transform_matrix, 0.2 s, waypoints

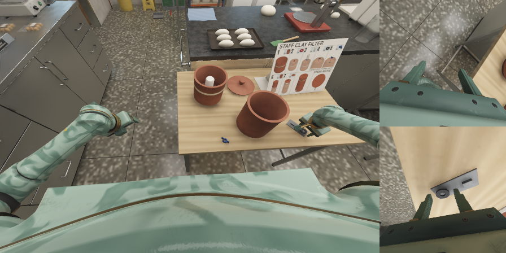R 375 -663 29, 13 -37 -92, 93 36 -1, 52. L 403 257 146, 42 0 -91, 42 -89 19, 80. Base. Camera 103 -5 650, 48 -3 -88, -7 -100 0
right matrix: -0.336 0.933 0.127 0.375 0.859 0.358 -0.366 -0.663 -0.387 -0.014 -0.922 0.029; gripper: 0.052
left matrix: 0.806 0.416 0.420 0.403 0.457 -0.890 0.004 0.257 0.376 0.189 -0.907 0.146; gripper: 0.080
base: 0.000 0.000 0.000

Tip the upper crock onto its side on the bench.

right matrix: -0.334 0.934 0.129 0.376 0.861 0.358 -0.360 -0.666 -0.383 -0.010 -0.924 0.024
left matrix: 0.806 0.416 0.420 0.403 0.457 -0.889 0.004 0.258 0.376 0.189 -0.907 0.146
